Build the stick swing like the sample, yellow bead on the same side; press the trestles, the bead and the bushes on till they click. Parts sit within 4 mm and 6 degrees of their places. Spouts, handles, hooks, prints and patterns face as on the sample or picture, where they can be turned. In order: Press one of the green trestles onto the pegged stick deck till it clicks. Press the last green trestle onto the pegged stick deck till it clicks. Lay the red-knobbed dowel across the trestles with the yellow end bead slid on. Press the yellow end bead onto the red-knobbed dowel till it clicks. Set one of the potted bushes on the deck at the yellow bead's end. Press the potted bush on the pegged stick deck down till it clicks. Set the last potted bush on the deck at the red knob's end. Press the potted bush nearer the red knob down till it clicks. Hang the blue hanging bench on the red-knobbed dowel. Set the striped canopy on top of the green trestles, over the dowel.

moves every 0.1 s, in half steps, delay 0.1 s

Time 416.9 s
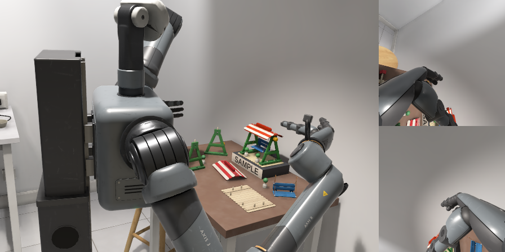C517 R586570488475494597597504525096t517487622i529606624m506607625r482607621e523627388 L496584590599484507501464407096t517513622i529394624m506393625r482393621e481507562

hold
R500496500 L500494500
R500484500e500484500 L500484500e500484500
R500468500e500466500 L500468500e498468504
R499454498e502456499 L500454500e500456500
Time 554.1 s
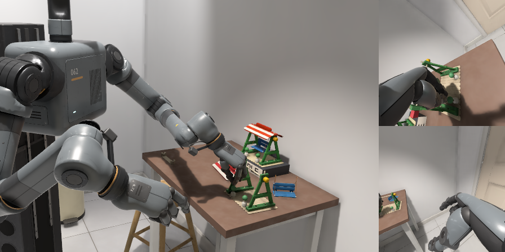C517 R492598414521577561595500467050t517501624i528592625m506544575r487540567e389608428 L543626519516594529410502544000t516457623i524448625m506448623r487459564e474589597

L497448487t502490497i499507498m500503499
L497456490t502489496i499508497r500500499
L496468495500498500500t502488496
L498482497t502496499i500504498m500501500r500500497
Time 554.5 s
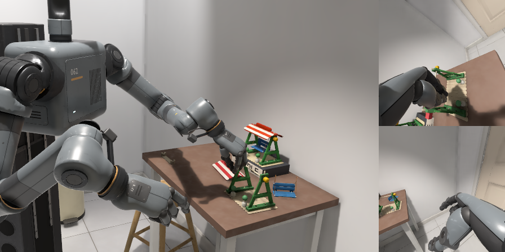C517 R492598414521577561595500468050t517501624i528592625m506544575r487540567e389608428 L543615517516594529410502544000t516456623i524448625m506448624r487459563e476587595

Lt501499499i500502499m500499500r500499498
Lm500499500r500500499
Lr500500501
Lt501497499
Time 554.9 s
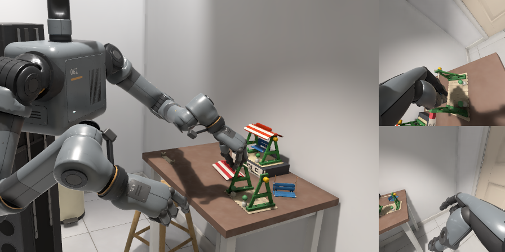C517 R492598414521577561595500468050t517501624i528592625m506544575r487540567e389608428 L542613516516594529410502544000t516457623i524447625m506447624r487459560e477587595

Lm500501500
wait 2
Lt501499499i500499500
Lt500511502i501486503m500505495
Lt499527504i503470504m500513476r500501502
Lt499541502i504458500m500510461r500501504
Lt501539498i504462495m500502462r500501505
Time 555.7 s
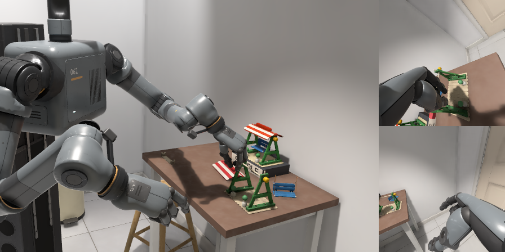C517 R492598414521577561595500468050t517501624i528592625m506544575r487540567e389608429 L542613516516594529410502544009t516469625i525432628m506455614r487459562e477587595

Lt501530495i502477495m500497479
Lt501517496
Lm500499497
hold
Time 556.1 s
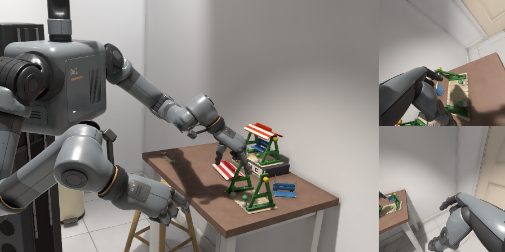C517 R492598414521577561595500468050t517501624i528592625m506544575r487540567e389608429 L542613516516594529410502544068t516510623i529395624m506457577r487460567e477587595

Lm500499498
L506492501498500501500t500496501i499505501
L515478503495498504500e510486503
L530464509489492506500t500494502i499505501
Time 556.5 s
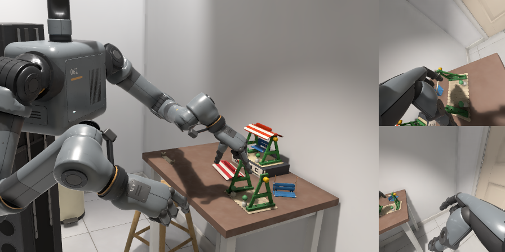C517 R492598414521577561595500468050t517501624i528592625m506544575r487540567e389608429 L543612516515595528410501543068t517511622i529398625m506456575r487460567e477586595

L547456517479486509500i500504501
L559458522473484511500t500496501i500505501m500500497r500500498
L569466529472482512500t500501499i500501500m500500501r500499500
L573480534472482512500t500498500i500503500m500500499r500500499
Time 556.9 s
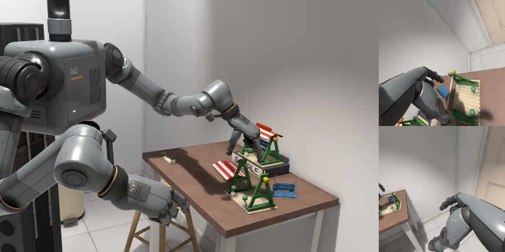C517 R492598414521577561595500468050t517501624i528592625m506544575r487540567e389608429 L553604520506599514406501534059t517505624i528403626m506456573r487460566e480583595

L574494535472482510500t500501500i500498500m500500501r500500501
L573508537471480508500m500500501
L572522540471480508500
L570534539471480505500
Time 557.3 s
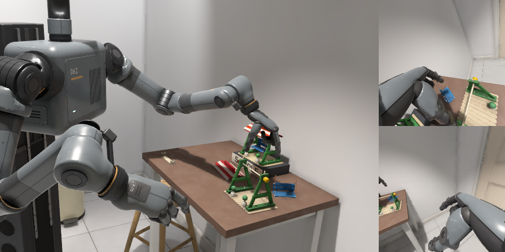C517 R492598414521577561595500468050t517501624i528592625m506544575r487540567e389608429 L569603527497600492402499520061t517506624i528402626m506456575r487460566e481583594

L566544537473480504500
L559554535471480502500
L555562530471480502500
L548568525473480501500
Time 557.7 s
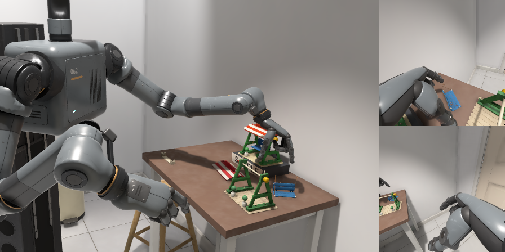C517 R492598414521577561595500468050t517501624i528592625m506544575r487540567e389608429 L583613534496595470400498506061t517506624i528401626m506456575r487460566e481584591

L541566519474480500500
L526558510482484499500
L514546502489490499500
L508530497
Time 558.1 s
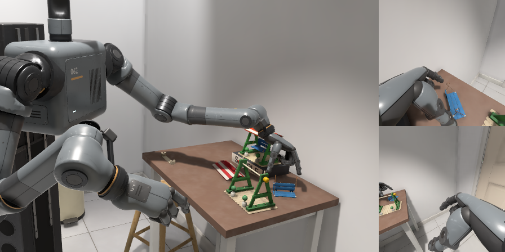C517 R492598414521577561595500468050t517501624i528592625m506544575r487540567e389608429 L591626537499589454400496494061t517506624i528401626m506456575r487460566e480587587

hold
hold
hold
hold
hold
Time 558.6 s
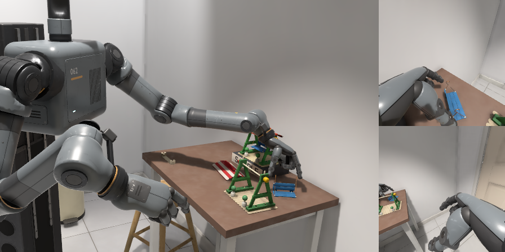C517 R492598414521577561595500468050t517501624i528592625m506544575r487540567e389608429 L592628537500588453400497493061t517506624i528401626m506456575r487460566e480588585

L501512494
L500524490
L499530486
L500530484
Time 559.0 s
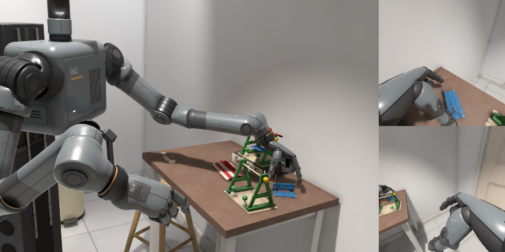C517 R492598414521577561595500468050t517501624i528592625m506544575r487540567e389608429 L592632535500588453400497493061t517506624i528401626m506456575r487460566e480589584

L500528484
L500522487
L499514493
L499506498
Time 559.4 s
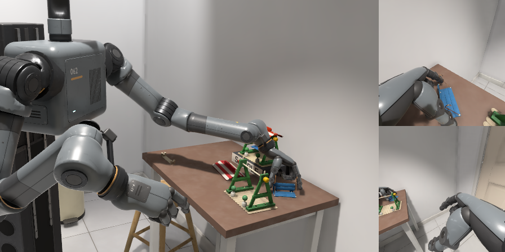C517 R492598414521577561595500468050t517501624i528592625m506544575r487540567e389608429 L592637532500588453400497493061t517506624i528401626m506456575r487460566e481590580

hold
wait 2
Lt500495500i500504500
Lt500490500i499509500
Lt500490499i499509499
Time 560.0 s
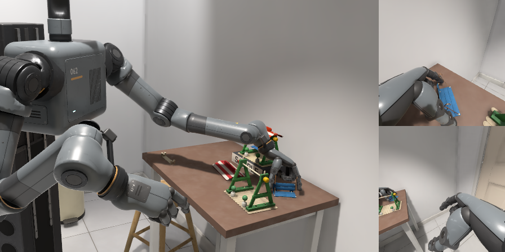C517 R492598414521577561595500468050t517501624i528592625m506544575r487540567e389608429 L592638532500588453400497493056t517503624i528405626m506456575r487460566e481590580

Lt500491499i499509499
Lt500490500i499510500
Lt500497500i500502500m500500499
Lt500497500i500502500m500500497r500500498
Lr500500497
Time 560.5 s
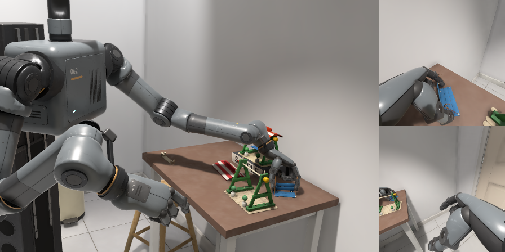C517 R492598414521577561595500468050t517501624i528592625m506544575r487540567e389608429 L592638532500588453400497493041t517493623i527415625m506456575r487460566e481590580

Lt501496500i500504500m500500497r500500497
Lm500500497r500500497
hold
hold
L503486498501504502500
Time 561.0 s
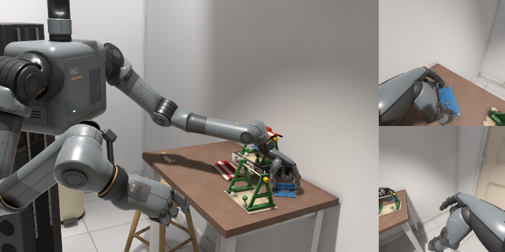C517 R492598414521577561595500468050t517501624i528592625m506544575r487540567e389608429 L592638532500588453400497493040t517492623i527415625m506456570r487460562e481590580

L506472495502508503500
L513462494505514503500
L516458495505522503500
L510448497505530503500
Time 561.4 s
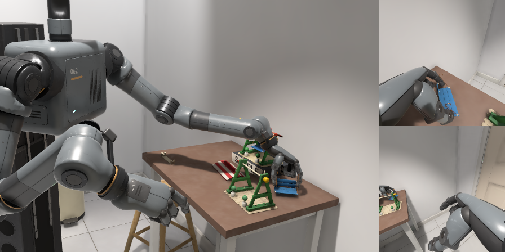C517 R492598414521577561595500468050t517501624i528592625m506544575r487540567e389608429 L593633531496589455400495499040t517492623i527415625m506456570r487460562e484586580

L499444498505536503500
L485446497505538503500
L473454496504536502500
L463468489502536503500
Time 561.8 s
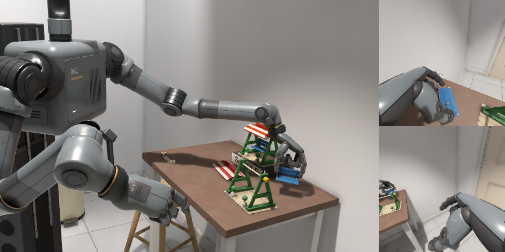C517 R492599414521577561595500468050t517501624i528592625m506544575r487540567e389608429 L592622531484591462403493524040t517492623i527415625m506456570r487460562e490578580

L456482486501538502500
L455494485498538501500
L455504485497538502500t499497500m500500499r500499499e500498510
L458508482496538501500e502496503
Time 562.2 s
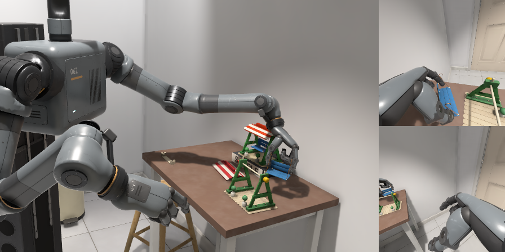C517 R492598414521577561595500468050t517501624i528592625m506544575r487540567e389608429 L583618528474591469413492549040t517492623i527415625m506456570r487460562e490577582

L459512481496538501500
L461516483494536502500
L463516483492536503500
L468514485492532503500
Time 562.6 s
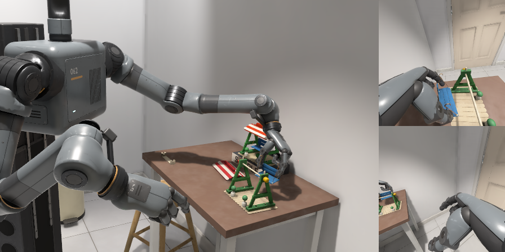C517 R492598414521577561595500468050t517501624i528592625m506544575r487540567e389608429 L574620525466590474431494572040t516492623i527415625m506456569r487459561e490577582

L470514485495528504500
L473514488497520502500
L477512490498512501500
L485508494t502497500
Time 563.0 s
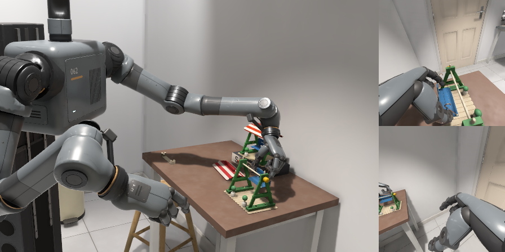C517 R492599414521577561595500468050t517501624i528592625m506544575r487540567e389608429 L567623522459589479447496585040t516492623i527415625m506456569r487459561e491577579

hold
hold
hold
hold
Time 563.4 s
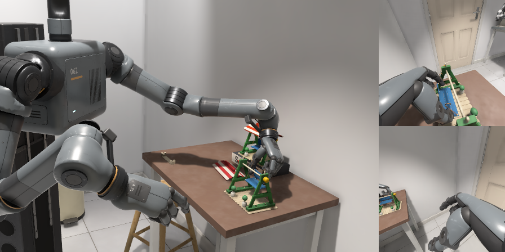C517 R492598414521577561595500468050t517501624i528592625m506544575r487540567e389608429 L566624521459589480449496586040t517492623i527415625m506456569r487459561e490578579

L496500498497500502500
L493500495495498507500
L492502496495498507500
L493502495497498505500t499497500
L496502498498498504500
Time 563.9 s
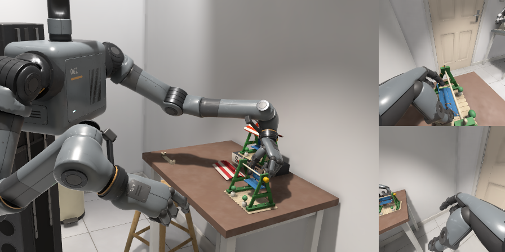C517 R492598414521577561595500468050t517501624i528592625m506544575r487540567e389608429 L564624520456587477448497586040t517492623i527415625m506456569r487459561e490578579

hold
hold
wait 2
L493500498
L489502496
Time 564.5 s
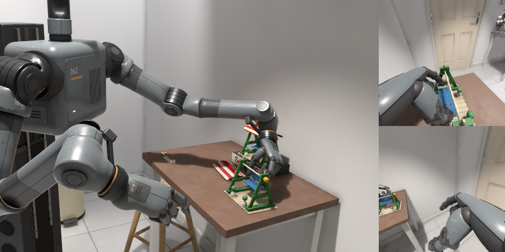C517 R492598414521577561595500468050t517501624i528592625m506544575r487540567e389608429 L564625520455586476448496585040t516491623i527415625m506456569r487459561e490579579

L489504496
L492502496t502498500
L492502496
L493504498
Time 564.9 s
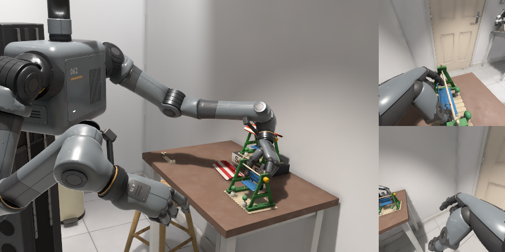C517 R492598414521577561595500468050t517501624i528592625m506544575r487540567e389608429 L562625519455586476448496585040t516492623i527415625m506456569r487459561e488580580

L494506499t500497501
L496506498
L498508497
L499510498
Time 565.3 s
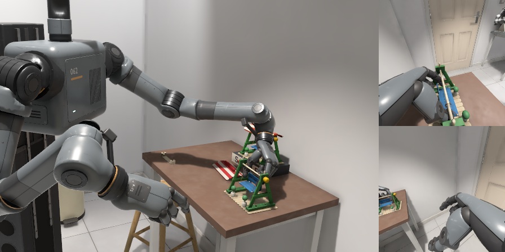C517 R492598414521577561595500468050t517501624i528592625m506544575r487540567e389608429 L561626519455586476448496585040t517492624i527415625m506456569r487459561e487581581

L498508501
hold
hold
hold
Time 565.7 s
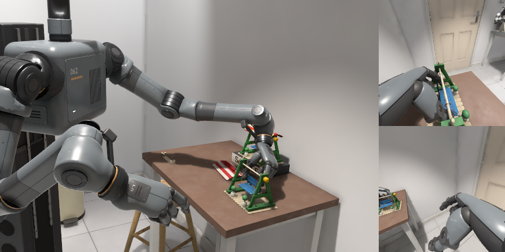C517 R492598414521577561595500468050t517501624i528592625m506544575r487540567e389608429 L560628518455586476448496585041t517493624i527415625m506456569r487459561e487582580

L502500499t500498500i500502500
Lt500499500i500501500
Lt500501500i500499500
Lt500502500i500498500
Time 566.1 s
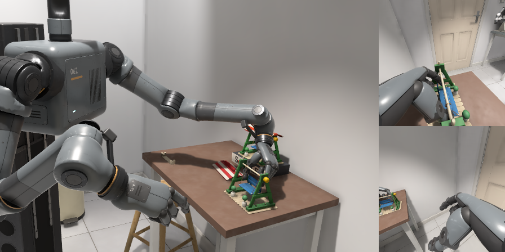C517 R492598414521577561595500468050t517501624i528592625m506544575r487540567e389608429 L561628518455586476448496585041t517493624i527414625m506456569r487459561e487582580

Lt500502500i500498500
L500498500t500503500i500497500
L506490501t500505500i500495500m500500502r500500502
L511480504t500505500m500500504r500501504
L513474507t500503500m500500504r500501504
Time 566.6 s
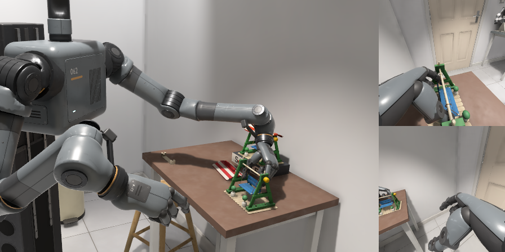C517 R492598414521577561595500468050t517501624i528592625m506544575r487540567e389608429 L561627518455586476448496585047t517497624i528410625m506456569r487459561e488581580

L515472506m500500503r500501503
L515470506m500500502r500500502
L516466508
L518456506m500500501
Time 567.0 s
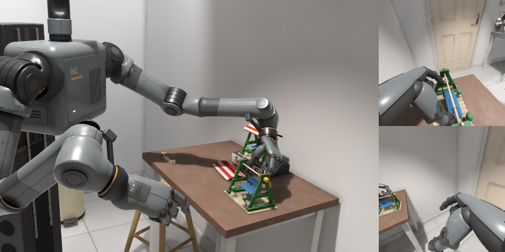C517 R492598414521577561595500468050t517501624i528592625m506544575r487540567e389608429 L564621520455586476448496585051t517500624i528408625m506456574r487460566e490578579

L518448506
L515452506
L509464505
L504480502
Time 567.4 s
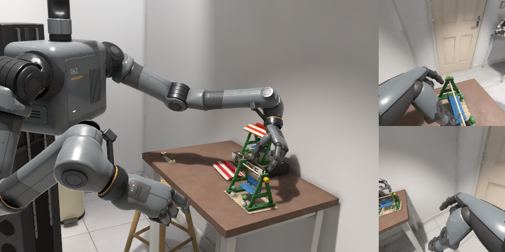C517 R492598414521577561595500468050t517501624i528592625m506544575r487540567e389608429 L568611521455586476448496585051t517500624i528408625m506456575r487460566e493573579

hold
hold
hold
hold
L500494516500494500500t500495500i499507500
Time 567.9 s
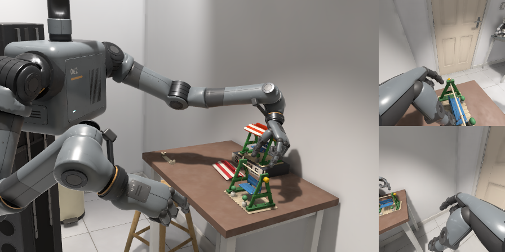C517 R492598414521577561595500468050t517501624i528592625m506544575r487540567e389608429 L568609521455586476448496585051t517500624i528408625m506456575r487460566e494572579

L502486532501488502500t500489500i499512500
L500488541501478502500t500489500i499513500
L495494545502468503500t500490500i499512500
L489500547501464504500t500490500i499512500
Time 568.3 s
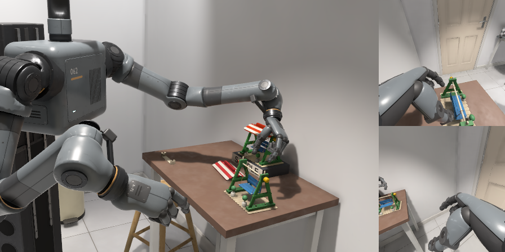C517 R492599414521577561595500468050t517501624i528592625m506544575r487540567e389608429 L568607527456586472440496580037t517491624i527419625m506456575r487460566e491574584

L485502545501464504500t500491500i499512500e453526563
L482510545501462504500t500493500i499510500
L481514543501462504500t500492500i499505500
L480516542499462506500t500499500i500501500
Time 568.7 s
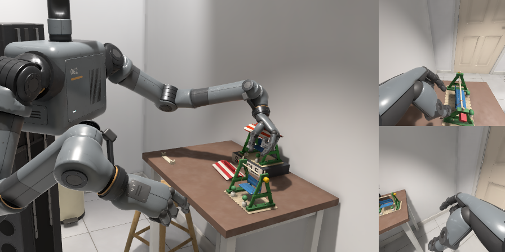C517 R492599414521577561595500468050t517501624i528592625m506544575r487540567e389608429 L566607536463585462421492560019t517480624i525433625m506456575r487460566e481580598

L478516540499464506500t500496499i499506499m500500499r500500499
L477518539499464506500t500498500i500501500m500500501r500500501
L479520537501462504500t500495500r500500501
L477522536499462506500t500496500
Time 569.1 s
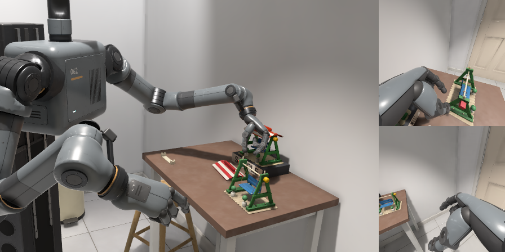C517 R492598414521577561595500468050t517501624i528592625m506544575r487540567e389608429 L561611545472583452407489536012t517476623i525438625m506456574r487460566e469585607

L476520537498462504500t500496499i499504499m500500499r500500499
L475520536498464504500t500498500i500499500m500500499r500500499
L475522536498464504500i500499500
L476522534497464502500
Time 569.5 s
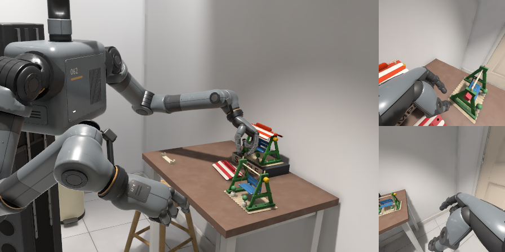C517 R492598414521577561595500468050t517501624i528592625m506544575r487540567e389608429 L557615553484582445401486508007t517471623i525438624m506456575r487460566e456589612

L477520536497462502500r500500501
L476520534495462504500
L475518536495462504500
L475518536497464502500
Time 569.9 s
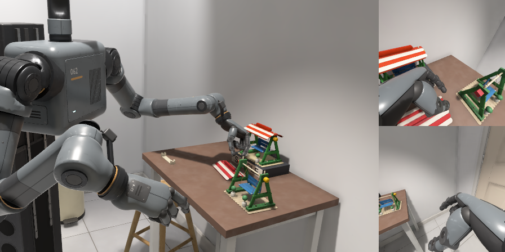C517 R492598414521577561595500468050t517501624i528592625m506544575r487540567e389608429 L552620561498580440403483481008t517471624i525436625m506456575r487460567e444594614

L477518536496464501500
L479516537496462501500
L479516537496462501500
L482514535496466501500
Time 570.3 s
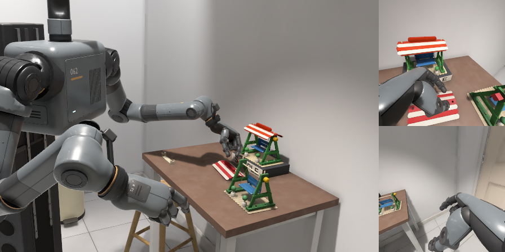C517 R492598414521577561595500468050t517501624i528592625m506544575r487540567e389608429 L548623569515578439413481455008t517471624i525436625m506456575r487460567e432598611

L485514532497470500500
L490514526497480500500
L495516517498490501500
L499512508500496500500
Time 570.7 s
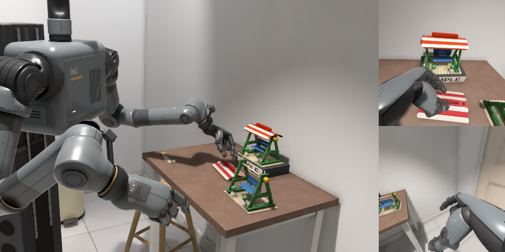C517 R492598414521577561595500468050t517501624i528592625m506544575r487540567e389608429 L545626576528576441424479438008t517471624i525436625m506456575r487460567e424602607

hold
hold
hold
hold
L503512498
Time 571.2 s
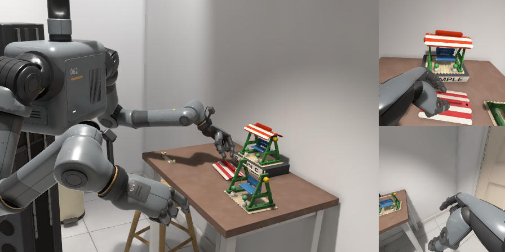C517 R492598414521577561595500468050t517501624i528592625m506544575r487540567e389608429 L544628577529576441426479437008t517471624i525436625m506456575r487460567e423602606

L505524493
L507530492498500501500
L507530492
L505530493498500501500
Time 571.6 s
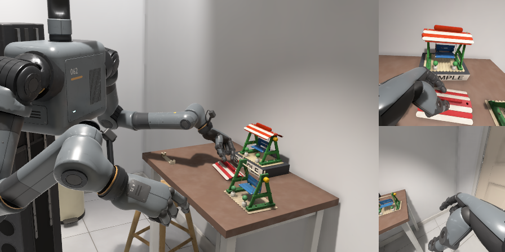C517 R492598414521577561595500468050t517501624i528592625m506544575r487540567e389608429 L545632576528576441426479437008t517471624i525436625m506456575r487460567e424603605

L505528493
L502516496
hold
Lm500500501
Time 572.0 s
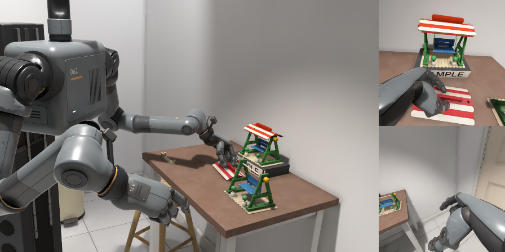C517 R492598414521577561595500468050t517501624i528592625m506544575r487540567e389608429 L547637575528575440426478437008t517471624i525436625m506457574r487460567e425604603

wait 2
Lt500495500i500504500
hold
Lt500495500i500504500
Lt500495500i500504500
